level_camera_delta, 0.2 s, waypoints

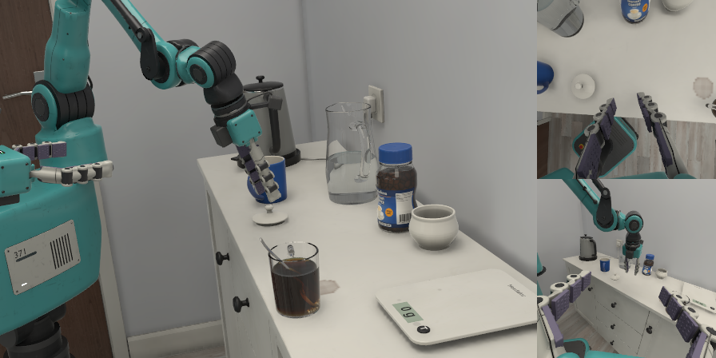R -300 243 996, 68 13 72, 71 12 -69, 116. L -42 383 1215, 28 95 16, 45 2 -90, 41. Camera 1307, -3 29 96, 100 9 0

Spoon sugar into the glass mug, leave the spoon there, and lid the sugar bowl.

R500500500500500500500 L491519559508487488500
